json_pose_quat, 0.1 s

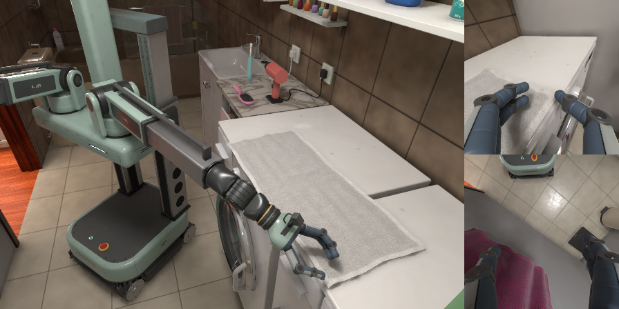R 664 85 927, 0 0 -100, 0 100 0, 126, tips 0 -75 146, 12 74 147, -12 74 147. L 209 1046 894, -3 91 -42, 97 -7 -22, 40, tips 0 29 145, 12 -28 147, -12 -28 146. Camera 695 1103 1497, -69 -44 -57, -54 84 1
{"right": {"position": [0.664, 0.085, 0.927], "rotation": [0.000, 0.000, -1.000, 0.001], "gripper": 0.126, "thumb": [0.000, -0.075, 0.146], "index": [0.012, 0.074, 0.147], "middle": [-0.012, 0.074, 0.147]}, "left": {"position": [0.209, 1.046, 0.894], "rotation": [0.429, -0.655, -0.529, -0.327], "gripper": 0.040, "thumb": [0.000, 0.029, 0.145], "index": [0.012, -0.028, 0.147], "middle": [-0.012, -0.028, 0.146]}}

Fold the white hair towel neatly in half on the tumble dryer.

{"left": {"position": [0.213, 1.053, 0.880], "rotation": [0.435, -0.655, -0.522, -0.331]}}
